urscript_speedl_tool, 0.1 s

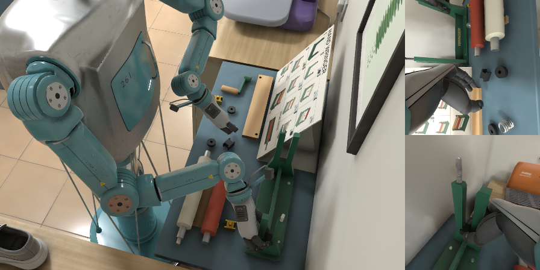R 169 1042 443, 55 83 -5, -21 8 -97, 20, tips 15 29 124, 21 64 125, 4 64 125. L 80 1081 857, 37 83 41, -63 -10 77, 35, tips 15 -22 124, 21 -72 125, 4 -72 125. Base. Camera 1145, 0 80 60, 100 0 0

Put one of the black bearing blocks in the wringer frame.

speedl(in_tool([0.000, 0.000, 0.000, 0.00, 0.00, 0.00]), a=5) # right
rq_move(241) # right
set_thumb([0.000, 0.000, 0.000]) # right
set_index([0.000, 0.000, 0.000]) # right
set_middle([0.000, 0.000, 0.000]) # right
speedl(in_tool([0.000, 0.000, 0.000, 0.00, 0.00, 0.00]), a=5) # left
rq_move(162) # left
set_thumb([0.000, 0.000, 0.000]) # left
set_index([0.000, 0.000, 0.000]) # left
set_middle([0.000, 0.000, 0.000]) # left
set_base([0.000, 0.000, 0.00])
